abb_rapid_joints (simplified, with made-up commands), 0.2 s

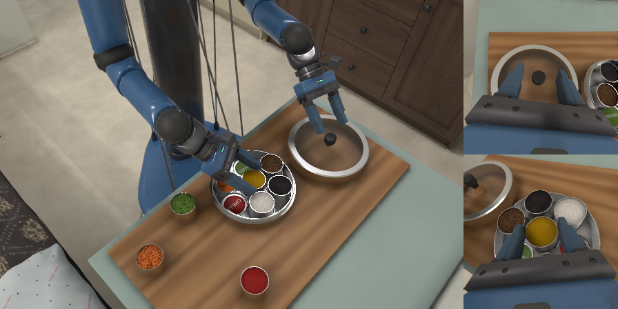R joints -6 -13 114 37 -62 133, 473 -55 845, 54 59 -59, 73 -68 -1, 61. L joints -12 -24 131 -12 -55 -165, 453 178 888, 79 1 -61, 2 -100 0, 58. Torso joints 650. Camera 897 -353 1613, -53 30 -80, 48 88 1
T_ROB_R: MoveAbsJ [-5.9,-13.0,114.3,37.3,-61.9,132.9], v10, fine, tool0;
T_ROB_R: g_MoveTo 60.6;
T_ROB_L: MoveAbsJ [-11.6,-24.3,131.0,-12.0,-55.4,-165.3], v10, fine, tool0;
T_ROB_L: g_MoveTo 58.0;
Set_torso [649.7];

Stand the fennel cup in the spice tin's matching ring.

T_ROB_R: MoveAbsJ [-5.5,-13.1,117.1,36.4,-63.9,134.8], v80, fine, tool0;
T_ROB_R: g_MoveTo 77.6;
